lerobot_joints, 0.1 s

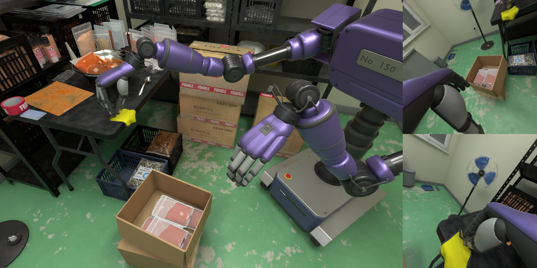R joints 77 24 -5 47 24 -65 2, 1151 -637 775, 20 12 -97, 96 -22 17, 0, tips 26 71 218, 38 92 221, 7 88 219, -22 88 212, -48 92 191. L joints 51 -18 -34 100 -11 -116 32, 737 -79 726, -12 0 -99, -99 0 12, 168, tips 26 19 216, 37 -182 218, 7 -183 219, -22 -184 213, -49 -181 180. Torso joints 227. Camera 1219 294 1402, -39 -63 -68, -86 50 3
{"right_j1.pos": 76.9, "right_j2.pos": 23.7, "right_j3.pos": -5.1, "right_j4.pos": 47.2, "right_j5.pos": 24.1, "right_j6.pos": -65.3, "right_j7.pos": 2.0, "right_grip.pos": 0, "right_thumb_x.pos": 25.8, "right_thumb_y.pos": 70.8, "right_thumb_z.pos": 218.1, "right_index_x.pos": 37.6, "right_index_y.pos": 92.2, "right_index_z.pos": 220.9, "right_middle_x.pos": 7.2, "right_middle_y.pos": 88.0, "right_middle_z.pos": 219.4, "right_ring_x.pos": -22.0, "right_ring_y.pos": 87.8, "right_ring_z.pos": 212.3, "right_little_x.pos": -48.1, "right_little_y.pos": 92.0, "right_little_z.pos": 191.3, "left_j1.pos": 50.5, "left_j2.pos": -18.0, "left_j3.pos": -34.4, "left_j4.pos": 100.2, "left_j5.pos": -11.4, "left_j6.pos": -116.4, "left_j7.pos": 32.0, "left_grip.pos": 100, "left_thumb_x.pos": 26.3, "left_thumb_y.pos": 18.5, "left_thumb_z.pos": 216.2, "left_index_x.pos": 36.8, "left_index_y.pos": -182.4, "left_index_z.pos": 218.3, "left_middle_x.pos": 7.0, "left_middle_y.pos": -183.0, "left_middle_z.pos": 219.2, "left_ring_x.pos": -21.9, "left_ring_y.pos": -184.0, "left_ring_z.pos": 212.7, "left_little_x.pos": -49.1, "left_little_y.pos": -180.8, "left_little_z.pos": 180.0, "t1.pos": 227.1}

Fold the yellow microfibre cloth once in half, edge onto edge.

{"right_j1.pos": 76.8, "right_j2.pos": 23.8, "right_j3.pos": -5.4, "right_j4.pos": 46.4, "right_j5.pos": 22.8, "right_j6.pos": -61.6, "right_j7.pos": 1.9, "right_grip.pos": 0, "right_thumb_x.pos": 27.0, "right_thumb_y.pos": 83.7, "right_thumb_z.pos": 213.2, "right_index_x.pos": 36.2, "right_index_y.pos": 80.9, "right_index_z.pos": 216.9, "right_middle_x.pos": 6.9, "right_middle_y.pos": 84.6, "right_middle_z.pos": 217.4, "right_ring_x.pos": -22.0, "right_ring_y.pos": 87.8, "right_ring_z.pos": 212.4, "right_little_x.pos": -48.1, "right_little_y.pos": 92.0, "right_little_z.pos": 191.3, "left_j1.pos": 50.5, "left_j2.pos": -18.0, "left_j3.pos": -34.3, "left_j4.pos": 100.2, "left_j5.pos": -11.4, "left_j6.pos": -116.4, "left_j7.pos": 32.0, "left_grip.pos": 100, "left_thumb_x.pos": 26.3, "left_thumb_y.pos": 18.5, "left_thumb_z.pos": 216.2, "left_index_x.pos": 36.8, "left_index_y.pos": -182.4, "left_index_z.pos": 218.3, "left_middle_x.pos": 7.0, "left_middle_y.pos": -183.0, "left_middle_z.pos": 219.2, "left_ring_x.pos": -21.9, "left_ring_y.pos": -184.0, "left_ring_z.pos": 212.7, "left_little_x.pos": -49.1, "left_little_y.pos": -180.8, "left_little_z.pos": 180.0, "t1.pos": 227.1}
